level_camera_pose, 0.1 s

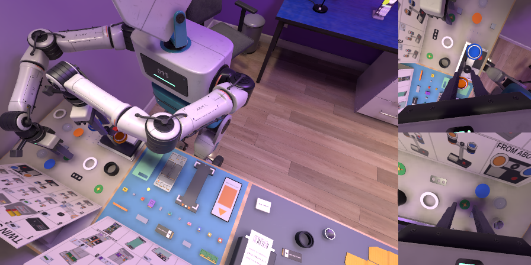R -572 793 339, 0 100 0, -95 0 31, 50. L -346 637 383, 0 100 1, -7 -1 100, 35. Base. Camera 826, 1 87 49, 100 -2 0
R357698335500600500405500531050 L413659346500600501493499600035 B500500500

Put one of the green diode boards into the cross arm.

R357700335500600500405500531050 L416657343500600501463499593037
